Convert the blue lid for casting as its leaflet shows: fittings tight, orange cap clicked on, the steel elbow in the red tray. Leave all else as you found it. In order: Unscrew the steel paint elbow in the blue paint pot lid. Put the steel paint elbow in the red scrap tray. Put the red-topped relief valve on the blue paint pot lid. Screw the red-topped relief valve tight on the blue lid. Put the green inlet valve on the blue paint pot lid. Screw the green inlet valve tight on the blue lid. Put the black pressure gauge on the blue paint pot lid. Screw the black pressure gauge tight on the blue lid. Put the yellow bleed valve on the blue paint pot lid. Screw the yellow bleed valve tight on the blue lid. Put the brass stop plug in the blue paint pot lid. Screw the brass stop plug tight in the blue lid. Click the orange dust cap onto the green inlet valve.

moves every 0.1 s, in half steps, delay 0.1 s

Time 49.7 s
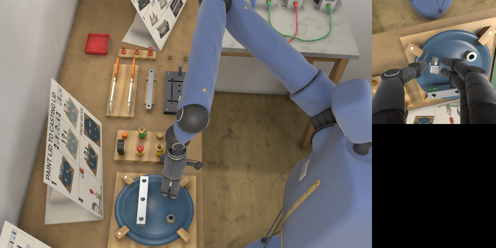C550 R510826451500600500474500403034t500471677i515528678m485528678e538707552

hold
hold
Rt500505500i500496500m500495500
hold
R502498498502498502500t500505500i500496500m500495500
Rt500505500i500496500m500495500
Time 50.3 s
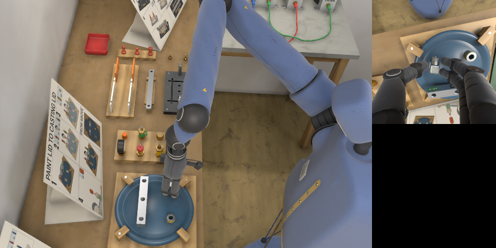C550 R510826451500600500475500403027t500475677i515525678m485524678e538707552

R502498498500498500500t500505500i500496500m500495500
Rt500505500i500496500m500495500
R502498498500498500500t500505500i500496500m500501500
R502498498500492500500t500500499i500496501
R502498500500458500500t500505498i500497499m500494498e506492499
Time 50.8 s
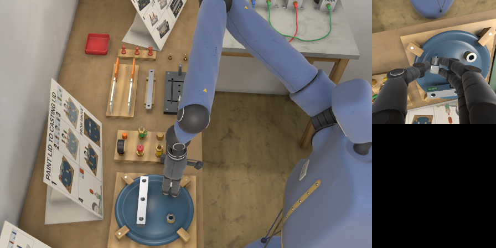C550 R510826451500600500477500403018t500480677i515520678m485521679e538706551

R502496502502422500500t500516493i500489495m500485495
R500496500502406502500t500526488i500481492m500478492
R500494500500404500500t500529485i500478490m500476490e510486501
R500494502500416500500t500528486
R500494500500432500500
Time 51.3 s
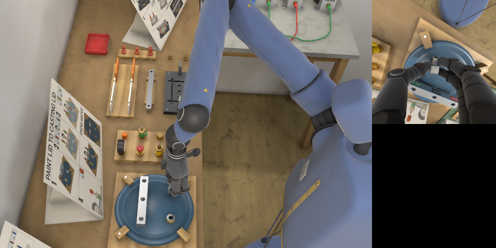C550 R510826452500600500548500412014t500482676i515519677m485520678e540703550

R500496498500458500500
hold
hold
R502480498e510486501
R500458500500500502500
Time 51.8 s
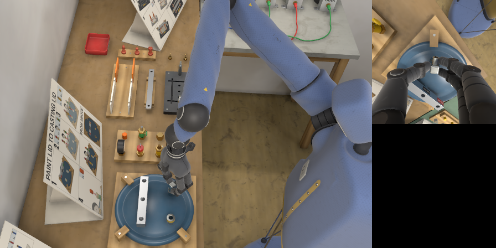C550 R510825452500600500569500427014t500482676i515519677m485520678e541702550

R499426506500498502500
R494406519502496504500
R478418551503488510500e560458535
R461446585506480513500e565474557
R454470606506476515500e560492568
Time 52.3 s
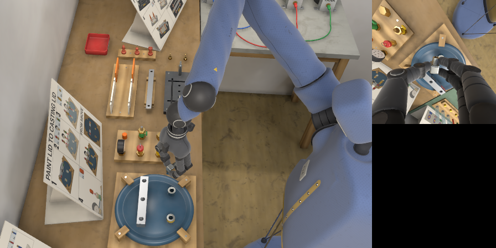C550 R506806460494600501573505432014t500483676i515519677m485520678e552691555

R450484612508476519500e554502572
R450490610510476519500e550508569
R450488610510474519500e552514569
R450488612512474521500e554518570
R450490612512476521500e552522569
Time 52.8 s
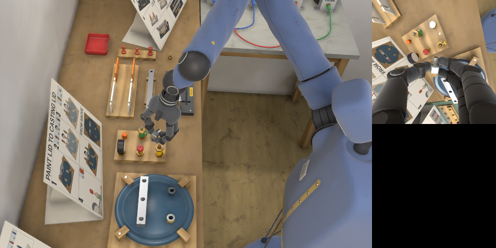C550 R492803491478598504585521452014t500483676i515519677m485520678e568692574

R450490612514476519500e549526563
R450490610516476516500e547528559
R448490610516478514500e542528554
R448492612517478512500e538528548
R448494612519478508500e529526539
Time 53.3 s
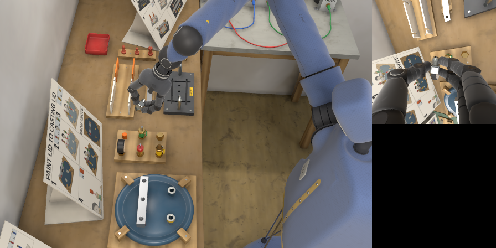C550 R477800522464593509589537475014t500483676i515519677m485520678e581698590

R448494612521478504500e521524530
R446494613520478502500e512520521
R446496611522480498500e504516514
R444496613524480495500e490510503
R446498609523480493500t500526487e483506496
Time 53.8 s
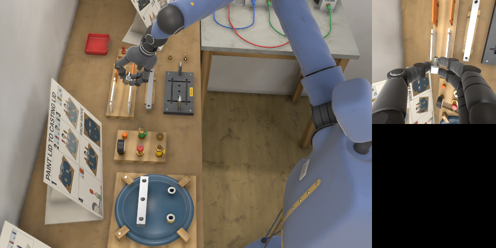C550 R463800554461591516592539501014t500483676i515519677m485520678e587703597

R446498609523480491500e477506491
R446498611523480489500e467522496
R446498611523480489500e462532498
R446498613523482489500e459526491
R446498613523482487500e453516479
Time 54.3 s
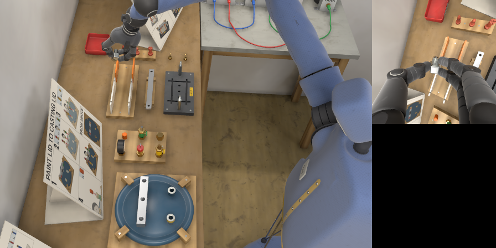C550 R449801585467591527593526526014t500482676i515519677m485520678e581706596

R446496609523480487500e449516476
R444496609521480488500e444534482
R444502611521480488500e437540481
R446518607521482488500e433548477
R449536600519486490500e432564484
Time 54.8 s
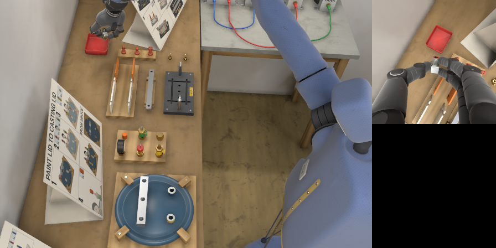C550 R434802616473589536588508546014t500482676i515519677m485520678e568712590

R457560579513490494500e439576495
R468576558508494497500e455584507
R480566534e469570508
R490542517
R496516502
